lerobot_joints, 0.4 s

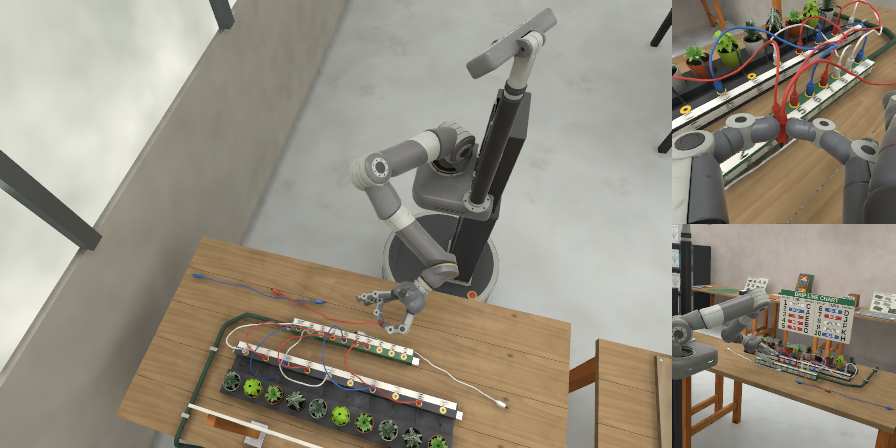R joints -48 65 56 123 70 -106 83, 161 624 124, 56 72 -42, 76 -65 -9, 5, tips 0 -17 158, 30 107 170, 0 12 160, -30 102 173. Torso joints 787. Base. Camera 54 1044 1547, 22 -45 -86, -95 -29 -9
{"j1.pos": -48.2, "j2.pos": 65.4, "j3.pos": 55.8, "j4.pos": 122.7, "j5.pos": 69.8, "j6.pos": -105.7, "j7.pos": 83.3, "grip.pos": 3, "thumb_x.pos": 0.0, "thumb_y.pos": -16.5, "thumb_z.pos": 157.9, "index_x.pos": 30.3, "index_y.pos": 107.5, "index_z.pos": 170.0, "middle_x.pos": 0.0, "middle_y.pos": 11.8, "middle_z.pos": 160.4, "ring_x.pos": -30.3, "ring_y.pos": 102.3, "ring_z.pos": 172.7, "t1.pos": 786.8, "forward.pos": 0.0, "left.pos": 0.0, "turn_left.pos": 0.0}

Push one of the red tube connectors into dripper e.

{"j1.pos": -60.0, "j2.pos": 74.6, "j3.pos": 44.0, "j4.pos": 109.2, "j5.pos": 62.6, "j6.pos": -122.1, "j7.pos": 92.7, "grip.pos": 0, "thumb_x.pos": 0.0, "thumb_y.pos": -1.4, "thumb_z.pos": 148.9, "index_x.pos": 30.3, "index_y.pos": 100.2, "index_z.pos": 173.3, "middle_x.pos": 0.0, "middle_y.pos": -11.1, "middle_z.pos": 144.4, "ring_x.pos": -30.3, "ring_y.pos": 99.3, "ring_z.pos": 173.7, "t1.pos": 786.3, "forward.pos": 0.0, "left.pos": 0.0, "turn_left.pos": 0.0}
